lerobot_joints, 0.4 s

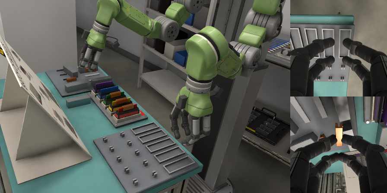R joints -5 -15 48 86 130 124 64, 531 -188 94, 35 -9 -93, 25 97 0, 4, tips 18 -8 146, 18 12 146, -18 5 145, -18 -4 145. L joints 19 -15 62 70 111 159 0, 453 327 96, 0 0 -100, 2 100 0, 13, tips 19 14 146, 18 -15 146, -18 -15 146, -18 15 146. Torso joints 787. Base. Camera 890 718 542, -51 -70 -51, -84 54 10
{"right_j1.pos": -4.9, "right_j2.pos": -14.9, "right_j3.pos": 48.3, "right_j4.pos": 86.0, "right_j5.pos": 130.2, "right_j6.pos": 123.5, "right_j7.pos": 64.3, "right_grip.pos": 3, "right_thumb_x.pos": 18.4, "right_thumb_y.pos": -8.4, "right_thumb_z.pos": 146.0, "right_index_x.pos": 18.4, "right_index_y.pos": 11.5, "right_index_z.pos": 146.2, "right_middle_x.pos": -18.4, "right_middle_y.pos": 4.7, "right_middle_z.pos": 145.1, "right_ring_x.pos": -18.4, "right_ring_y.pos": -4.4, "right_ring_z.pos": 145.0, "left_j1.pos": 19.4, "left_j2.pos": -14.9, "left_j3.pos": 61.7, "left_j4.pos": 70.1, "left_j5.pos": 110.7, "left_j6.pos": 158.8, "left_j7.pos": -0.1, "left_grip.pos": 10, "left_thumb_x.pos": 18.6, "left_thumb_y.pos": 14.1, "left_thumb_z.pos": 146.2, "left_index_x.pos": 18.4, "left_index_y.pos": -14.7, "left_index_z.pos": 146.5, "left_middle_x.pos": -18.4, "left_middle_y.pos": -14.6, "left_middle_z.pos": 146.0, "left_ring_x.pos": -18.4, "left_ring_y.pos": 14.8, "left_ring_z.pos": 145.9, "t1.pos": 787.5, "forward.pos": 0.0, "left.pos": 0.0, "turn_left.pos": 0.0}

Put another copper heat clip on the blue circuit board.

{"right_j1.pos": -17.4, "right_j2.pos": -14.6, "right_j3.pos": 49.1, "right_j4.pos": 84.9, "right_j5.pos": 128.8, "right_j6.pos": 124.8, "right_j7.pos": 65.7, "right_grip.pos": 0, "right_thumb_x.pos": 18.4, "right_thumb_y.pos": 22.7, "right_thumb_z.pos": 125.5, "right_index_x.pos": 18.4, "right_index_y.pos": -32.6, "right_index_z.pos": 114.5, "right_middle_x.pos": -18.4, "right_middle_y.pos": -33.9, "right_middle_z.pos": 113.8, "right_ring_x.pos": -18.4, "right_ring_y.pos": 34.2, "right_ring_z.pos": 113.2, "left_j1.pos": 19.4, "left_j2.pos": -14.7, "left_j3.pos": 60.9, "left_j4.pos": 70.5, "left_j5.pos": 111.1, "left_j6.pos": 158.4, "left_j7.pos": 0.4, "left_grip.pos": 10, "left_thumb_x.pos": 18.6, "left_thumb_y.pos": 14.1, "left_thumb_z.pos": 146.2, "left_index_x.pos": 18.4, "left_index_y.pos": -14.8, "left_index_z.pos": 146.4, "left_middle_x.pos": -18.4, "left_middle_y.pos": -15.3, "left_middle_z.pos": 146.1, "left_ring_x.pos": -18.4, "left_ring_y.pos": 15.2, "left_ring_z.pos": 145.9, "t1.pos": 789.9, "forward.pos": -0.1, "left.pos": 0.1, "turn_left.pos": 0.0}
